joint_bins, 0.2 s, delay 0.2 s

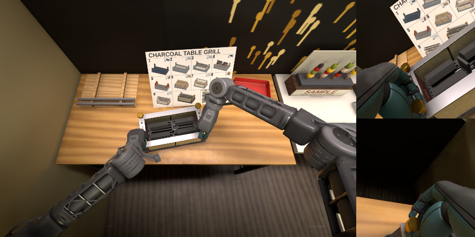R joints 66 28 -90 72 109 -86 -113, 463 -118 130, -2 1 -100, -88 47 2, 20, tips 14 28 124, 24 64 125, 6 64 125, -10 40 62. L joints 2 35 -41 126 -7 -83 61, 409 154 131, 3 1 -100, -98 -18 -3, 21, tips 16 -28 124, 24 -63 125, 6 -63 125, -10 -41 63. Torso joints 723. Base. Head 1 66. Camera 219 1 824, 40 0 -91, 1 -100 0

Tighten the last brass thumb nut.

125 153 124 161 118 182 196 14 128 127 128 128 128 128 128 129 128 128 128 127 153 155 113 118 200 173 48 15 128 128 128 128 128 128 128 128 128 128 128 126 127 128 128 128 128 128
